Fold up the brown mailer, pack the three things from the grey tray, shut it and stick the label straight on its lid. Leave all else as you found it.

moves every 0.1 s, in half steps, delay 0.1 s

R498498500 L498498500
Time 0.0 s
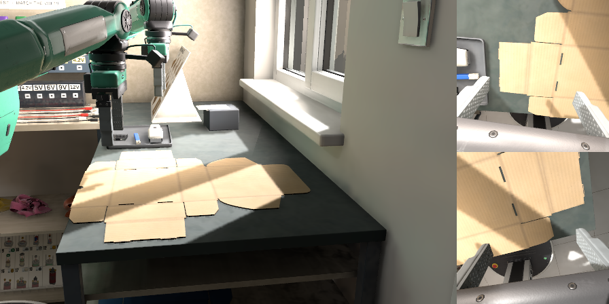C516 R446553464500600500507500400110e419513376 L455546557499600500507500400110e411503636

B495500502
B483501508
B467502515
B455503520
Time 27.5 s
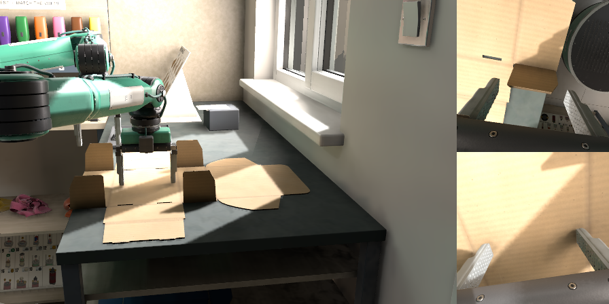C516 R454593504500600500599500517110e419529418 L418578533500600500402500482086e388521620

R498538498 L510532501
R498540498 L518512502
L516500502
L510496501
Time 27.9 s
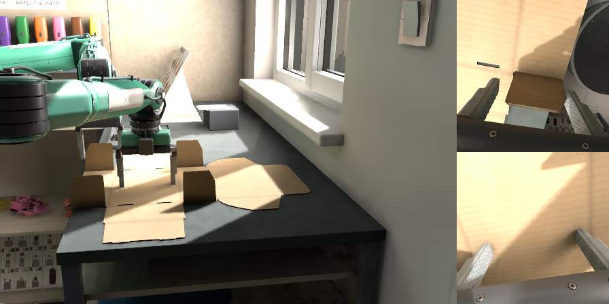C516 R454593504501600500599499517110e419530418 L419585533500600500402500483086e389525619

L514484504
L522474505
L530468506
L535468506
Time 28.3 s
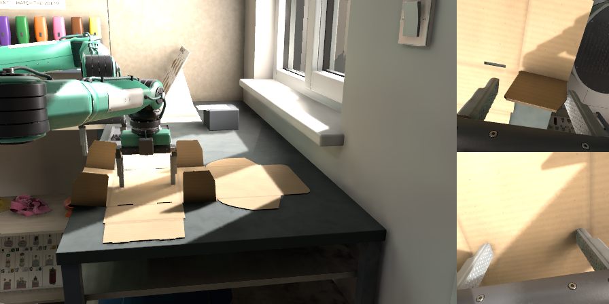C516 R454593504501600500599499517110e420530419 L422583533499600499401499483087e389524619

L545470508
L551476510
L555482511501500494500e503482488
L557490511501500492500e503488490
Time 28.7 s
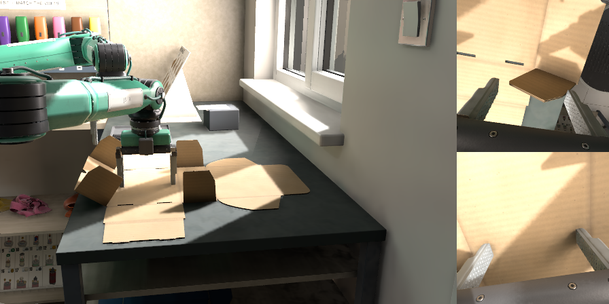C516 R454593504501600500599499517110e420530419 L429576535499600499401498483086e389521617

L557498511503498492500e505498489
L555508511503498492500e508500485
L551518508e508508487
L543524507500500498500e510516485
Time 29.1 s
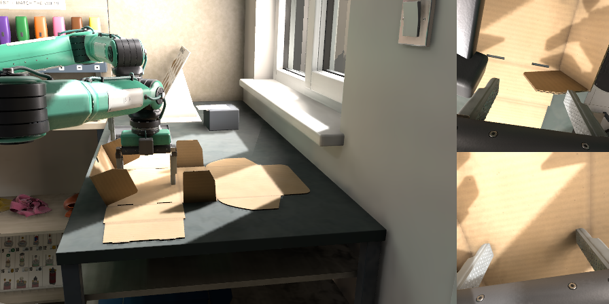C516 R454593504501600500599499517110e420530419 L440574537502600500402501483086e391520615

L532530506500500502500e507516489
R498532498 L520530504502500502500e505514493
R498492498 L508526503
R498446498e497470496
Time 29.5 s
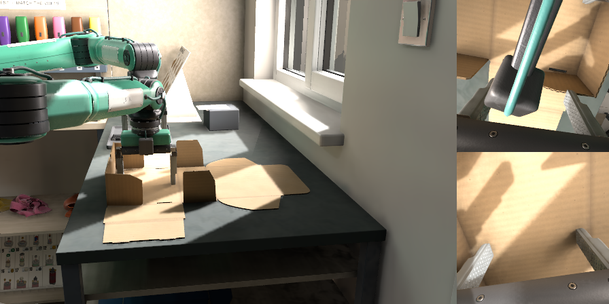C516 R454593504501600500599499517110e420530419 L447576538499600499402499483085e392522612

R498402500e496450500 L500520502
R492390499e494446499
R468414494
R445450491
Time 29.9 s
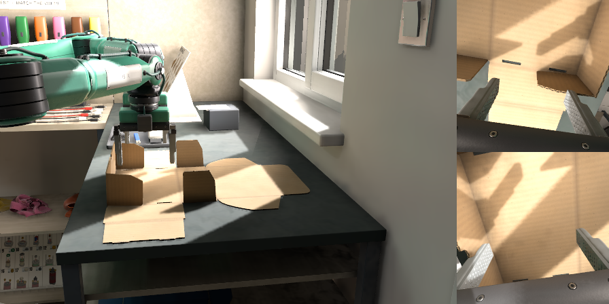C516 R454577504500600500599500517110e419521418 L447577538497600499402497483086e393522611

R453514492
R476570495
R498602500e506544501
R508606503
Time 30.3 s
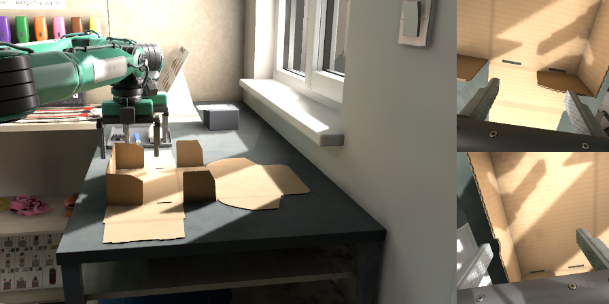C516 R445578502500600500599500517110e417522414 L447576538497600499402497483086e393522611

R508586503
R502562500 L504516502
R498538500 L522492505
R500536498 L547472508
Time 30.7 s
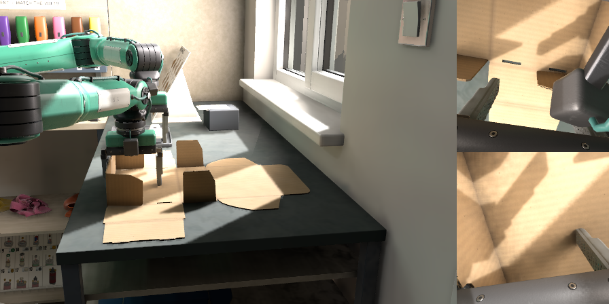C516 R446594503502600501599498517109e418529414 L447576538498600499402498483085e393522611

L579474514
L595490515
L603502518e524504434
L597504518e523500428
